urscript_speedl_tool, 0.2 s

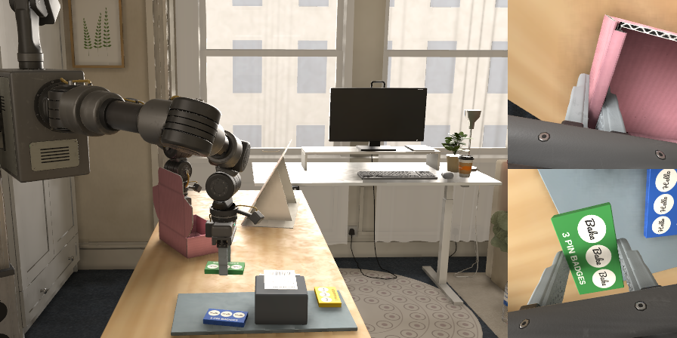R -70 503 1237, 1 100 1, -7 1 -100, 53. L -257 578 1751, 0 100 0, 54 0 -84, 9. Base. Camera 603, 0 20 98, 100 0 0

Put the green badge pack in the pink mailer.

speedl(in_tool([-0.030, -0.214, -0.073, -0.03, 0.01, -0.33]), a=5) # right
rq_move(156) # right
speedl(in_tool([0.000, 0.000, 0.000, 0.00, 0.00, 0.00]), a=5) # left
rq_move(255) # left
set_base([0.000, 0.000, 0.00])
